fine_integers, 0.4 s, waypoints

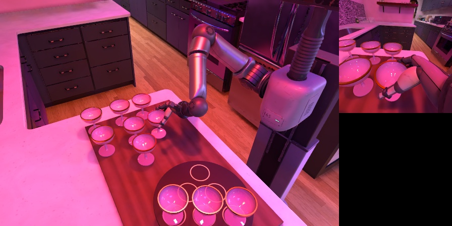R 478 -289 1013, 63 -33 -70, -46 -89 0, 81, tips 12 -10 103, 19 92 103, 3 81 105, -10 80 102. Base. Camera 869 309 1623, -47 -62 -63, -80 60 0
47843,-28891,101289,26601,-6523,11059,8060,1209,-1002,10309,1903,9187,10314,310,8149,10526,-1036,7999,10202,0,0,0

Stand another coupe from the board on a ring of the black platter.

47784,-27205,104322,26920,-5923,11137,6880,1279,2089,10622,1691,7144,10810,393,7013,10514,-1032,8021,10200,-4,-18,-1
